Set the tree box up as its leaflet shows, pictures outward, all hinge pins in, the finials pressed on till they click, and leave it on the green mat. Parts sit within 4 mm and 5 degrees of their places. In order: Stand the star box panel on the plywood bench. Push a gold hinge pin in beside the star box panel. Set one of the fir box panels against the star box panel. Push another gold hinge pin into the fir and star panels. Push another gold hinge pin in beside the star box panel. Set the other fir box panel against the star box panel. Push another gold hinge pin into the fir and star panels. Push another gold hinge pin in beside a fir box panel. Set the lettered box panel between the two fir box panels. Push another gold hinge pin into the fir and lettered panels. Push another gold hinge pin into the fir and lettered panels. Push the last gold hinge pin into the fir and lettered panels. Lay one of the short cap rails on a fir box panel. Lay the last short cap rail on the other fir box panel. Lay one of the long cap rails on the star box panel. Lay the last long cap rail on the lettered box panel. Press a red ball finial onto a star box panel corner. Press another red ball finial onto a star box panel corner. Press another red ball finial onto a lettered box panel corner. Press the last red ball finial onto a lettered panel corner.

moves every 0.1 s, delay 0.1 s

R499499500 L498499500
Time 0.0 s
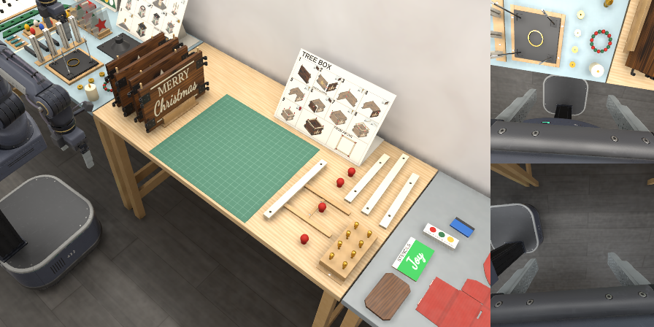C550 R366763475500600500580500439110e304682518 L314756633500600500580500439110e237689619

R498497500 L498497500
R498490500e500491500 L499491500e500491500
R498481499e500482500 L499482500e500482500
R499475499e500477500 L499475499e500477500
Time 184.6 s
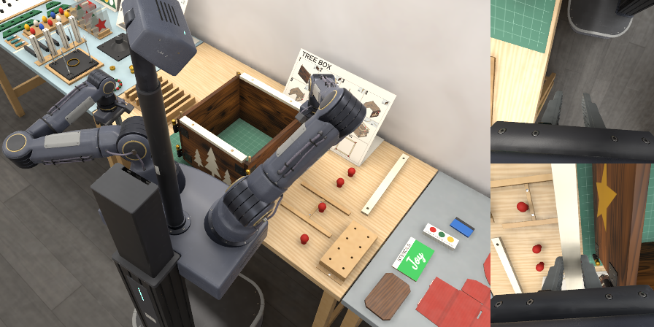C550 R554772511500600500426500567026e550681439 L381791527500600500450500413030e330749470

R477466516
R479488516500499500500
R484504512
R492507506
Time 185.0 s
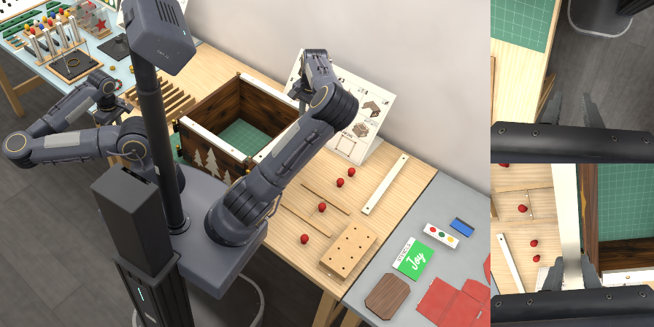C550 R546761516500600500425500566026e547679441 L381791527500600500450500413030e330749470

hold
R500500499
hold
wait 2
R492501505
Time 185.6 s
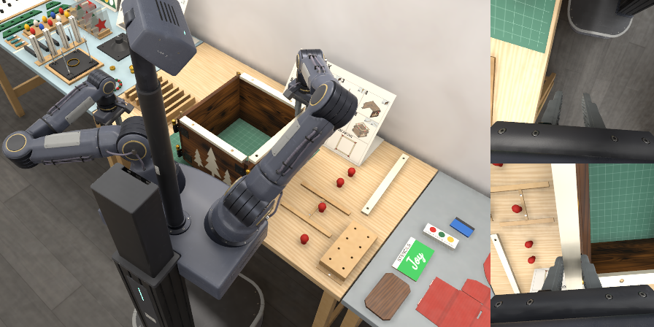C550 R544763518500600500425500566026e547680443 L381791527500600500450500413030e330749470

R485503511
R486506511
R491508507
R496508503
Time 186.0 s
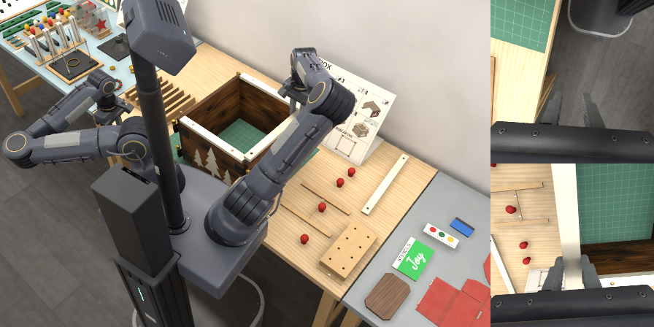C550 R540764522500600500425500566026e546681448 L381791527500600500450500413030e330749470

R499507500
R500508498
R501510498
R501511498
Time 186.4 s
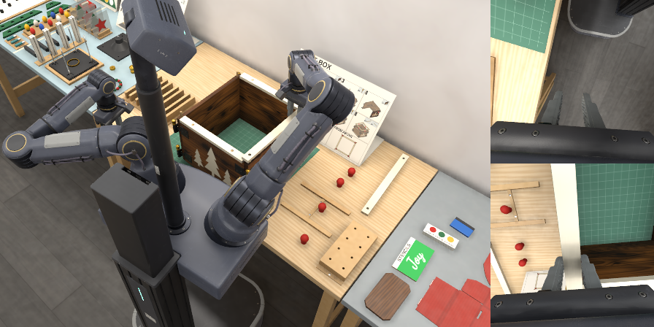C550 R539768523500600500425500566026e547683450 L381791527500600500450500413030e330749470

R500511499
R500508499
hold
hold
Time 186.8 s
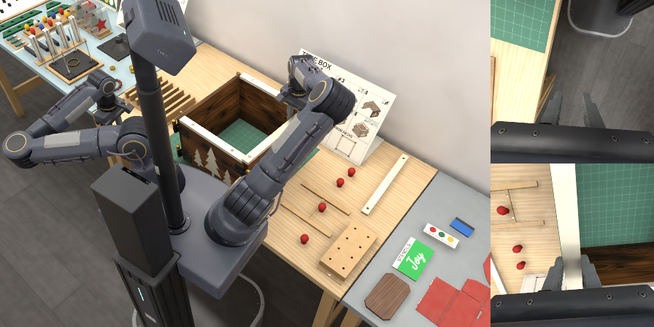C550 R539772523499600500425500566026e548684451 L381791527500600500450500413030e330749470

R500496499
R501489499
R500484499
R500483498
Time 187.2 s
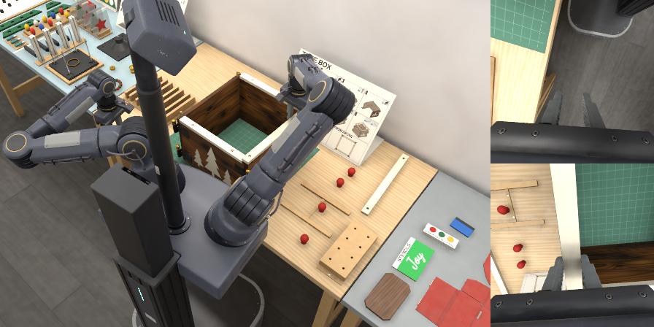C550 R539770523500600500425500566026e547683450 L381791527500600500450500413030e330749470

R500484498
R502485497
R506490493
R511495489501500499500
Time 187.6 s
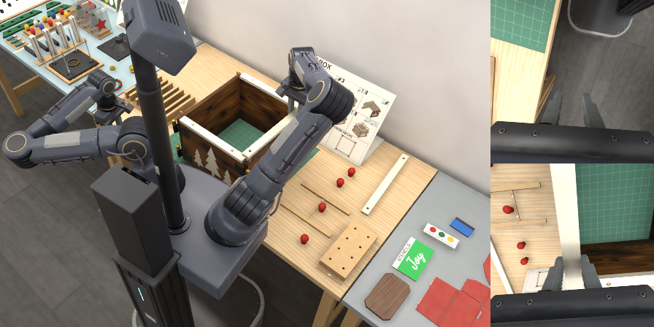C550 R539763522500600500425500566026e546681447 L381791527500600500450500413030e330749470

R513498488
R512499488501500499500
R507499492
hold
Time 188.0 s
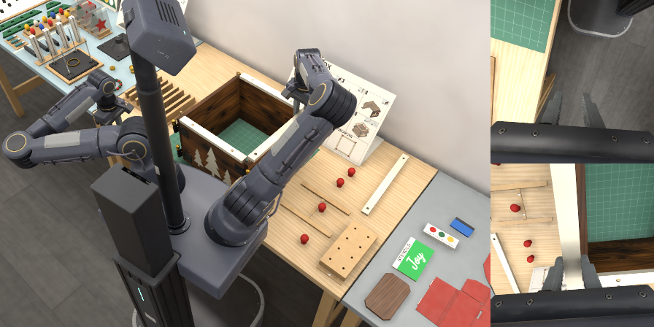C550 R544762518501600502425500566026e546679443 L381791527500600500450500413030e330749470

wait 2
R500500499
hold
R500500499
R500500499
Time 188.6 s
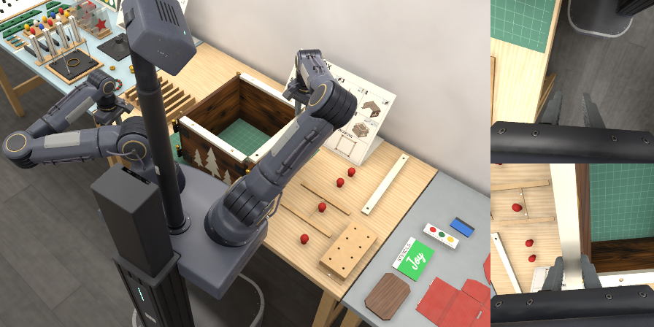C550 R544762518502600502425500566026e546679442 L381791527500600500450500413030e330749470

R500500499
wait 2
R492501506
R485503512
R486506512
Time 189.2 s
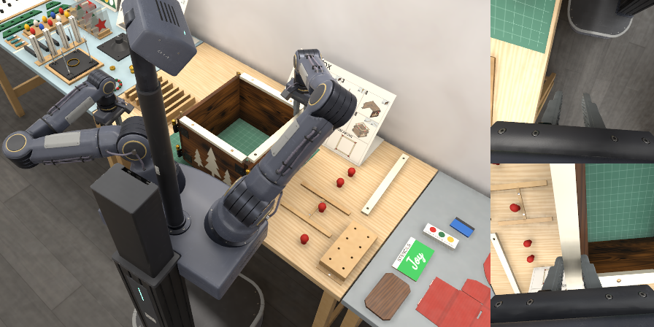C550 R542763520501600502425500566026e546680444 L381791527500600500450500413030e330749470

R492508507501500500500
R497508502
R499507499
R500508498
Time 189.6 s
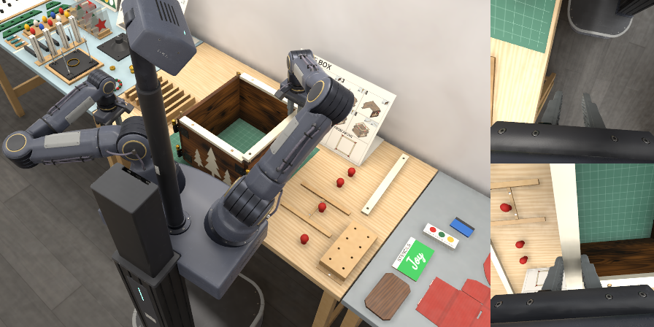C550 R539767523502600502425500566026e546681448 L381791527500600500450500413030e330749470

R501510498
R501511498
R500511499
R500507499
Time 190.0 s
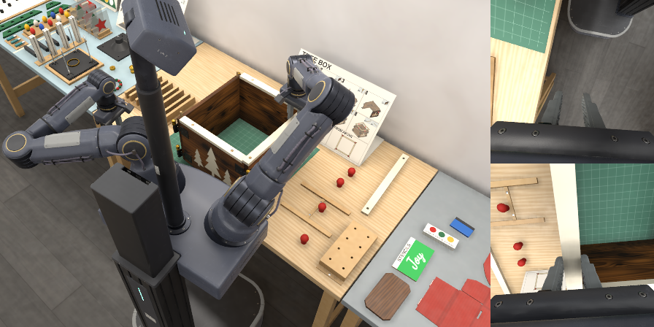C550 R539772523502600502425500566026e547683450 L381791527500600500450500413030e330749470

hold
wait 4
R500498499
hold
hold
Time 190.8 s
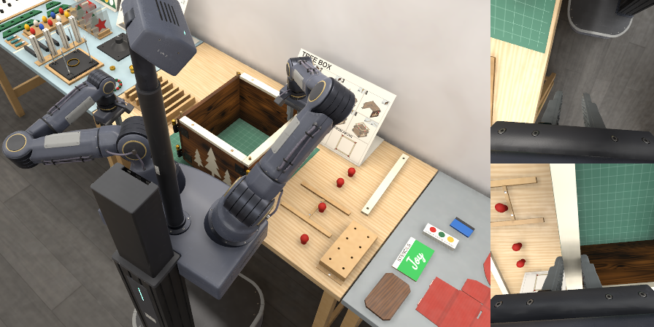C550 R539772523502600502425500566026e547683450 L381791527500600500450500413030e330749470

hold
R500500499500500500520
hold
hold
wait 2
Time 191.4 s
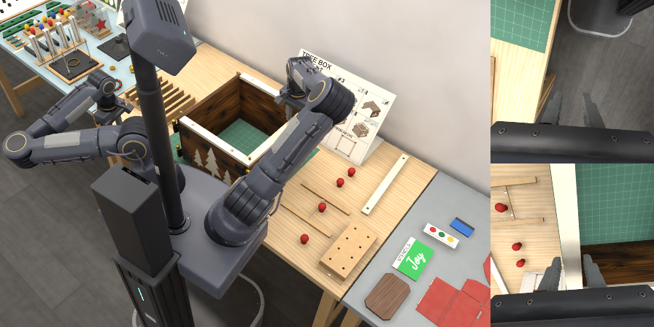C550 R539772523502600502425500566046e547683450 L381791527500600500450500413030e330749470

hold
R500491499
R501478499
R506471496500505500500
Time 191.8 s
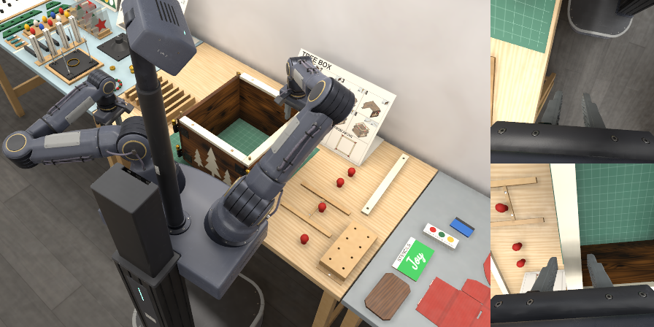C550 R539771523502600502425500566046e547683450 L381791527500600500450500413030e330749470

R515475490500515500500
R523484486500524500500
R527494484500528500500
R529501483500529501500
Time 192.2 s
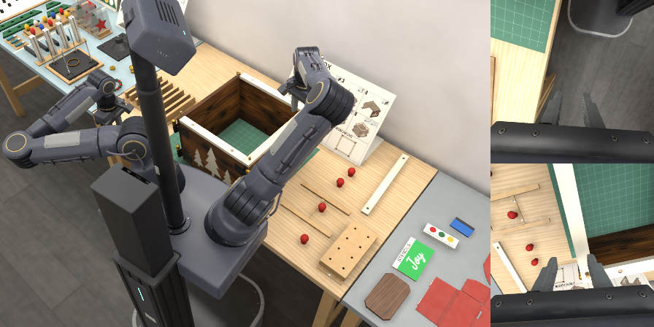C550 R544761520502600502440500580046e545679444 L381791527500600500450500413030e330749470

R528505483500530501500
R527508484500530500500
R526512485499530500500
R526515485499530500500
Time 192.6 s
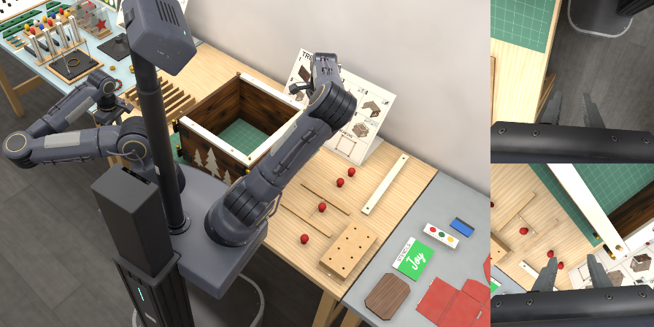C550 R556763513502600501480499598046e545678439 L381791527500600500450500413030e330749470

R526517485500531500500
R526517485500531500500
R526517485500530500500
R525517485500530500500
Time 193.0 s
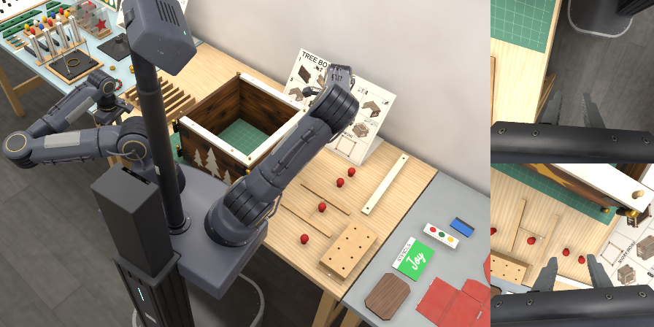C550 R567770507502600499525500597046e547679439 L381791527500600500450500413030e330749470

R525517485500531500500
R525516486501530500500
R525517485501530500500
R525517485500530500500
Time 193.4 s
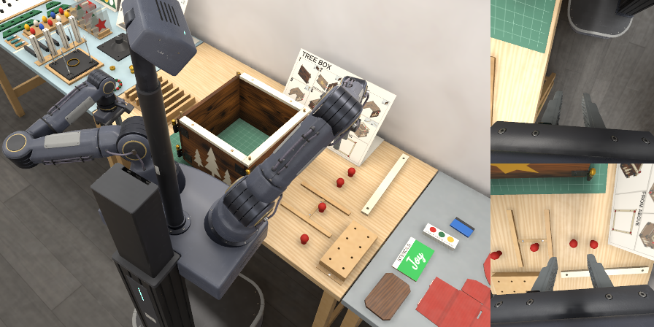C550 R579778500501600499569500573046e550681439 L381791527500600500450500413030e330749470

R525517485500531500500
R525516486500530500500
R525517485500530500500
R525517486500530500500
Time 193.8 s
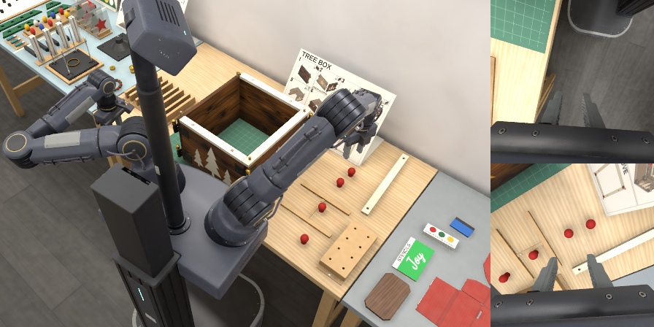C550 R588785495500600499592500540046e553684440 L381791527500600500450500413030e330749470

R525517486501530500500
R525517486501531499500
R525517485500531499500
R525517485500530500500
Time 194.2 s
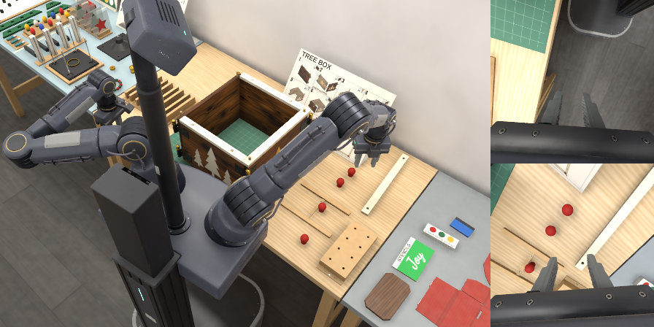C550 R599792489500600500600500496046e556688442 L381791527500600500450500413030e330749470

R525517485500530500500
R524521487501529500500
R521528488501525500500
R515531491500518499500
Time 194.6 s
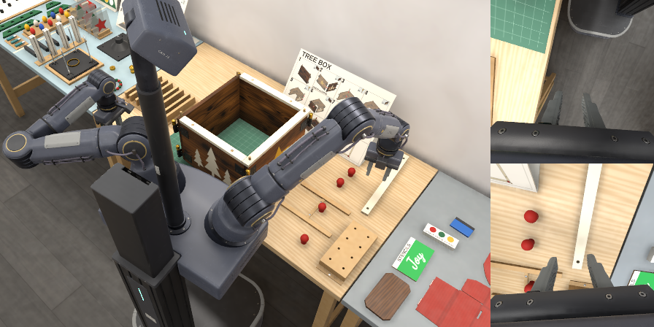C550 R611802483499600500586501449046e563697445 L381791527500600500450500413030e330749470

R508529495500510499500
R502519498
hold
R499500499500500500500
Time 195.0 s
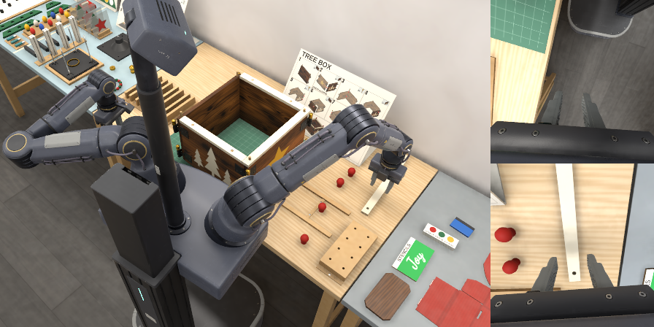C550 R614813481500600500578500438046e566702447 L382791527500600500450500413030e330749470

hold
hold
hold
R499512499
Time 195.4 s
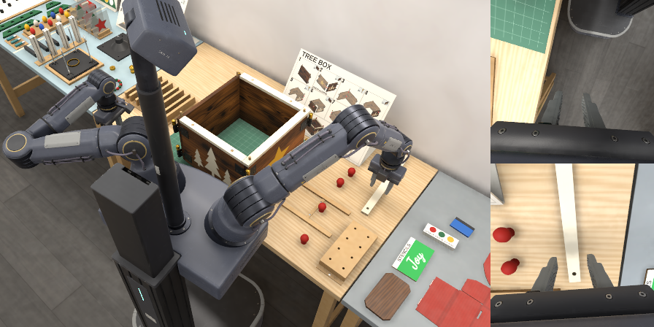C550 R614813481500600500578500438046e566702447 L381791527500600500450500413030e330749470

R499523499
R499527499
R500523500
R500521500
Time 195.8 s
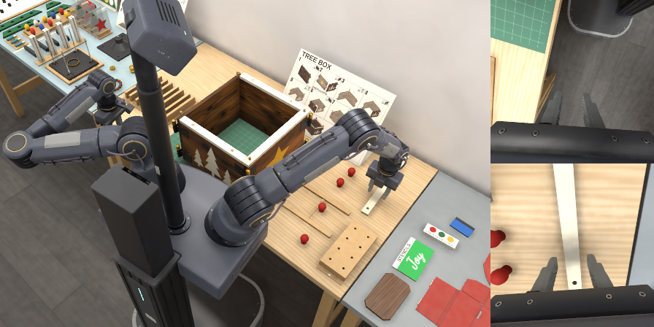C550 R614822481500600500578500438046e568707449 L382791527500600500450500413030e330749470

R500518499
R499510499
hold
hold
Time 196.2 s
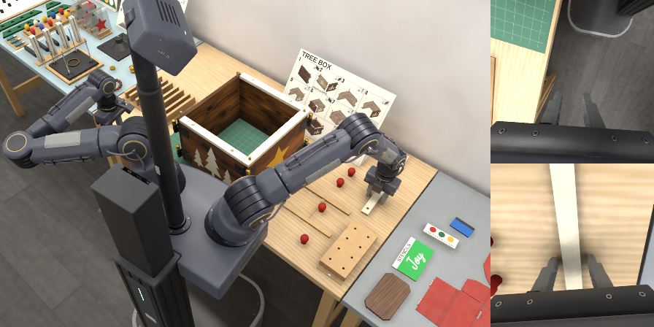C550 R614828481500600500578500438046e570712450 L382791527500600500450500413030e330749470

R500499499501500500460
R500499499501500500460
R500499499500500500460
R499499499500500500460
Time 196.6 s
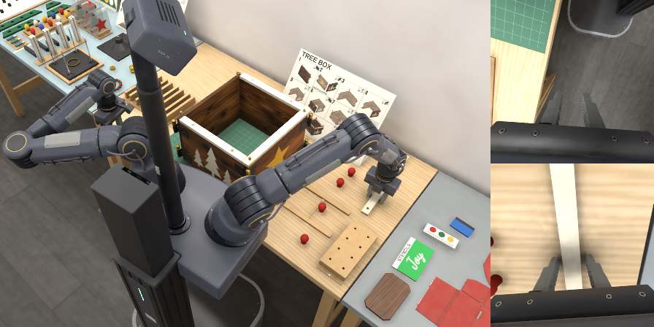C550 R614828481500600500578500438028e570712450 L382791527500600500450500413030e330749470

R499499499500500500472
hold
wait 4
R500486499
R498472499
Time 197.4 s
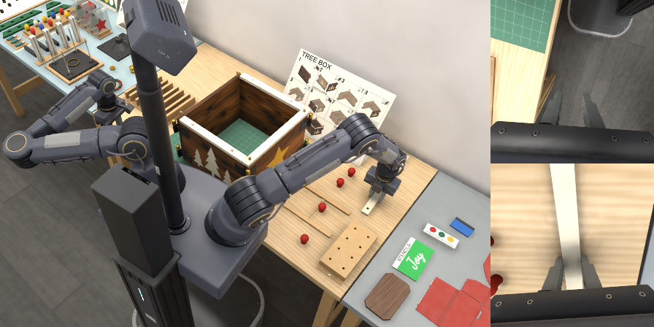C550 R614828481500600500578500438026e569711450 L382791527500600500450500413030e330749470

R488462498
R474462495
R460462494
R450465492
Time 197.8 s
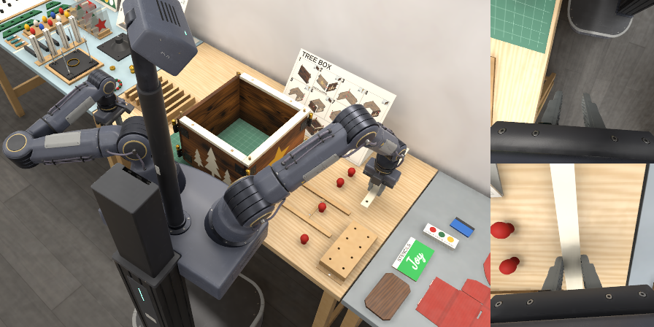C550 R609814480500600501578500438026e564700447 L382791527500600500450500413030e330749470

R445465491500501500500
R445465491
R447467491
R446467491
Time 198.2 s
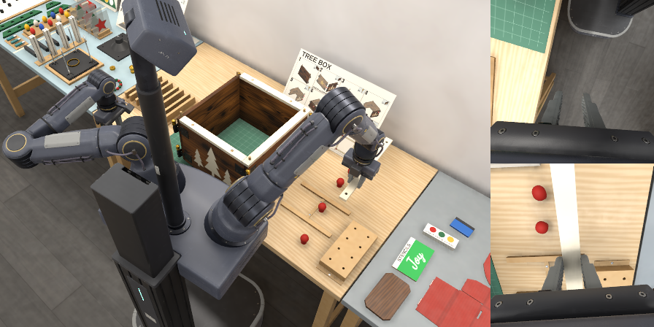C550 R587800477501600501578500437026e550682441 L381791527500600500450500413030e330749470

R445466491
R445466491499501501500
R446466491
R447467492
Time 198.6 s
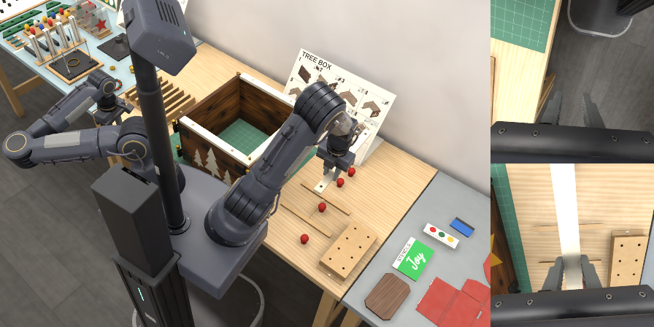C550 R561784473500600500577500437026e531667425 L381791527500600500450500413030e330749470

R446466492
R447467492500501500500
R444467496
R443470502
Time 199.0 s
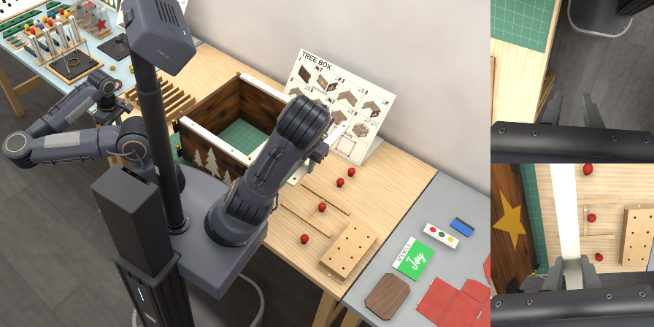C550 R538770470501600500577500436026e523665407 L381791527500600500450500413030e330749470

R443475513
R445482524
R448489534500501501500
R451494542
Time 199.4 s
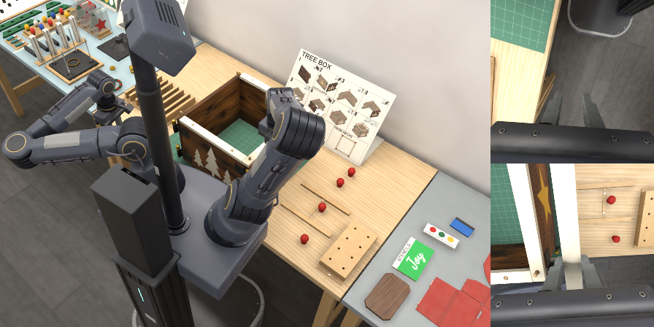C550 R514761477501600500577499436026e522664412 L381791527500600500450500413030e330749470

R454498546
R455499547
R455499547
R454500548500501501500
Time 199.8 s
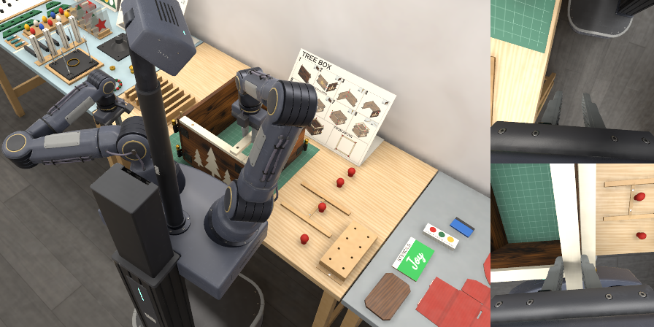C550 R497760494501600500576499435026e519663429 L381791527500600500450500413030e330749470

R454500548
R455500546e477513549
R455500547e475516547
R457500545501501500500e472519543
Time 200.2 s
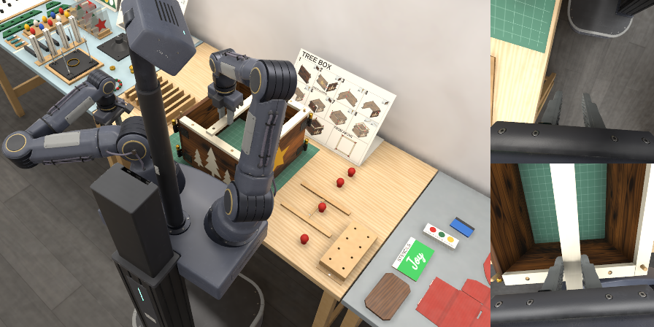C550 R476760517500600499576499435026e507669457 L381791527500600500450500413030e330749470

R459500542
R464501537
R473505527
R484509516
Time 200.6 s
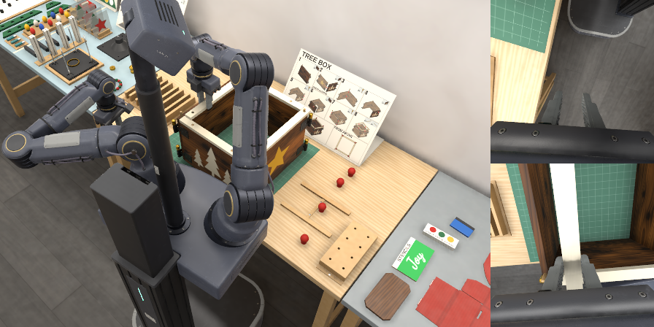C550 R461760533500600499575499434026e498676469 L381791527500600500450500413030e330749470

R493507507
hold
hold
hold
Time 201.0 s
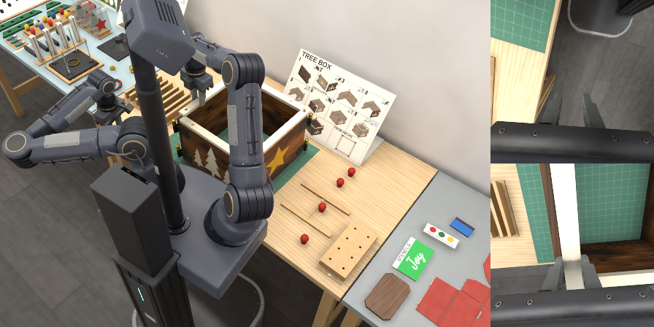C550 R456763537500600500575500434026e494679473 L381791527500600500450500413030e330749470

hold
R493501506
R486503512501500500500
R485507512
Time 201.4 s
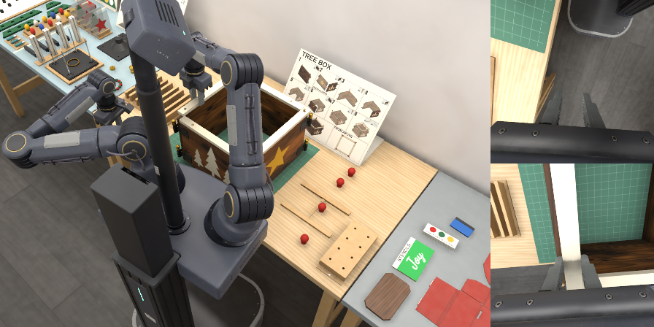C550 R453763540500600500575500434026e492682476 L381791527500600500450500413030e330749470

R491508507
R497508503
R500507500
R500508499
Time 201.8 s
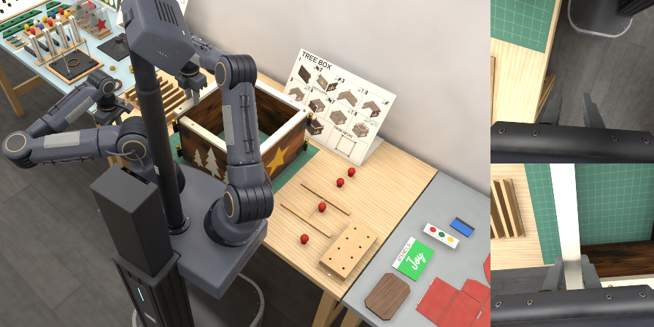C550 R451767542500600500575500434026e489684478 L381791527500600500450500413030e330749470

R500509499
R500511499
R501511499
R501507499
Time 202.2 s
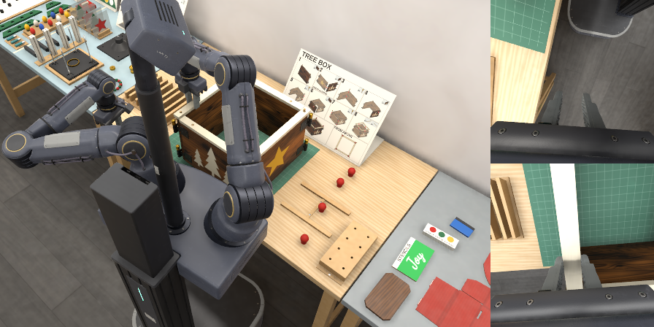C550 R451772542500600500575500434026e489685479 L381791527500600500450500413030e330749470

hold
hold
hold
R500499498500500500520
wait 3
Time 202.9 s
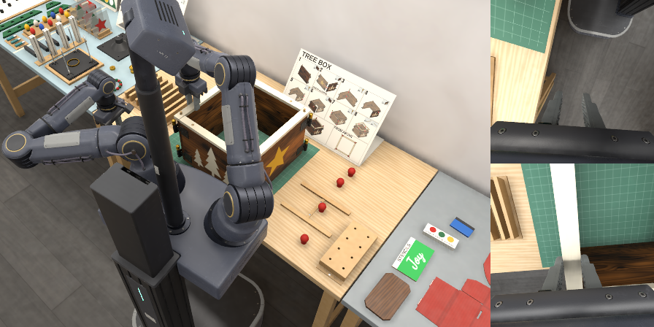C550 R450772542500600500575500434027e489686480 L381791527500600500450500413030e330749470

hold
hold
R501493499
R501480499
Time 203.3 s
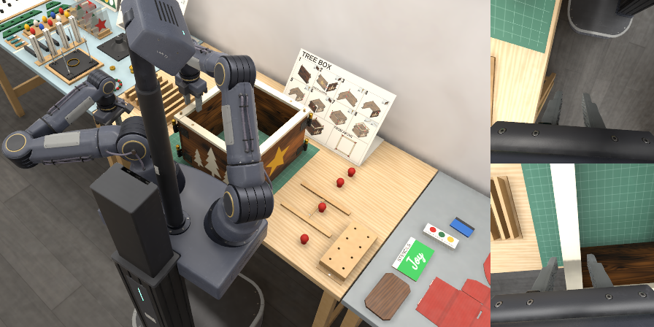C550 R451772542500600500575500434046e489686480 L381791527500600500450500413030e330749470

R509472497
R524474494
R541483491
R554492488
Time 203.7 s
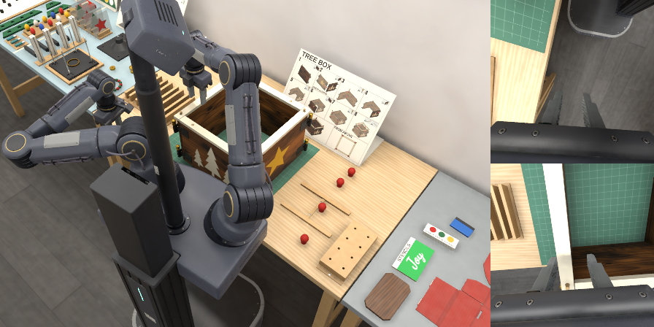C550 R457762541500600500575500434046e492682476 L381791527500600500450500413030e330749470

R560498486
R561499485
R563499485
R563499485
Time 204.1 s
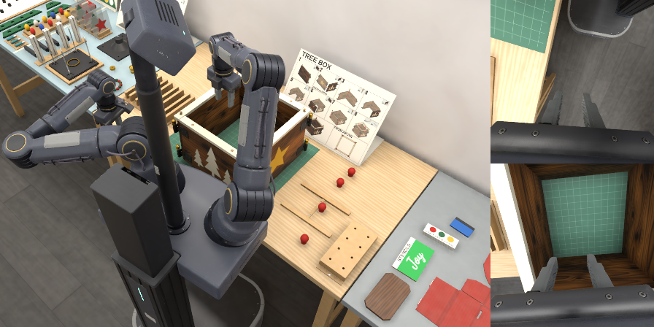C550 R485761534500600500575500434046e510674465 L381791527500600500450500413030e330749470

R563500486
R563500486
R563499486
R561499485
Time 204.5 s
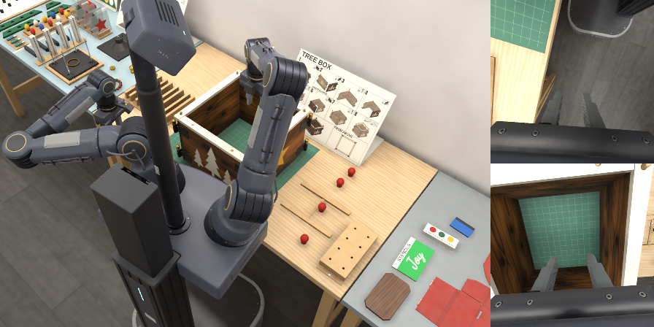C550 R509761529500600500575500434046e519673458 L381791527500600500450500413030e330749470

R560500485500500500503
R561500486e524503486
R562503486
R560508486
